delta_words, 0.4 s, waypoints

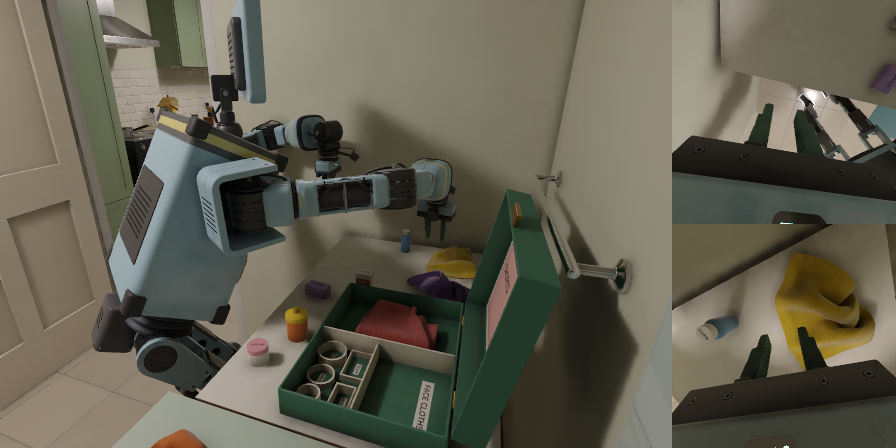R 325 493 1171, 9 98 15, 86 1 -52, 37. L -23 375 1239, 1 100 0, -35 0 -94, 29. Base. Camera 1389, 0 36 93, 100 0 0

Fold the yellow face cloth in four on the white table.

R right 5 down 76 away 1 ccw 5 L right 0
